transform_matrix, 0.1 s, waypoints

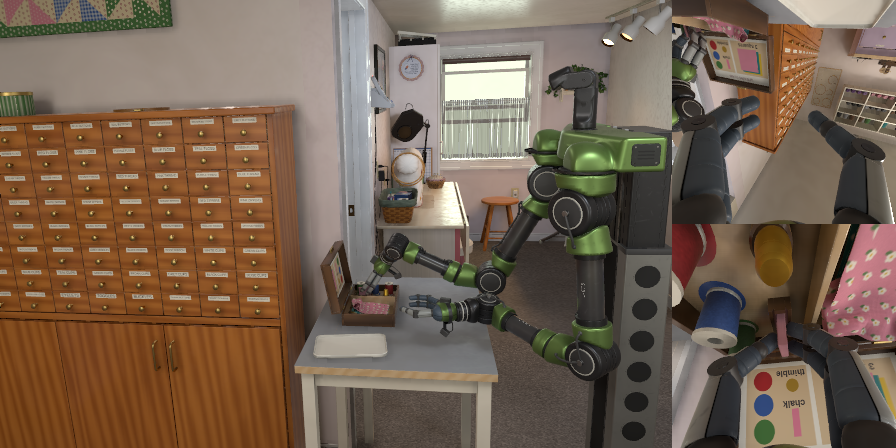R 695 -356 860, 55 4 -84, -3 100 3, 6, tips 0 -13 145, 12 10 146, -12 10 147. L 516 1 941, 94 -35 0, 35 94 0, 53, tips 0 36 145, 12 -35 147, -12 -35 146. Base. Camera 444 1637 1595, 17 -96 -23, -99 -17 -4
right matrix: -0.836 -0.029 0.549 0.695 -0.009 0.999 0.038 -0.356 -0.549 0.027 -0.835 0.860; gripper: 0.006; thumb: 0.000 -0.013 0.145; index: 0.012 0.010 0.146; middle: -0.012 0.010 0.147
left matrix: 0.000 0.345 0.938 0.516 0.002 0.938 -0.345 0.001 -1.000 0.002 0.000 0.941; gripper: 0.053; thumb: 0.000 0.036 0.145; index: 0.012 -0.035 0.147; middle: -0.012 -0.035 0.146
base: 0.000 0.000 0.000

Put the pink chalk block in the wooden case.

right matrix: -0.896 -0.025 0.444 0.692 -0.009 0.999 0.038 -0.355 -0.444 0.030 -0.895 0.898; gripper: 0.014; thumb: 0.000 -0.016 0.145; index: 0.012 0.015 0.146; middle: -0.012 0.016 0.147
left matrix: -0.008 0.346 0.938 0.516 0.006 0.938 -0.346 0.001 -1.000 0.003 -0.009 0.941; gripper: 0.054; middle: -0.012 -0.035 0.147
base: 0.000 -0.001 0.000
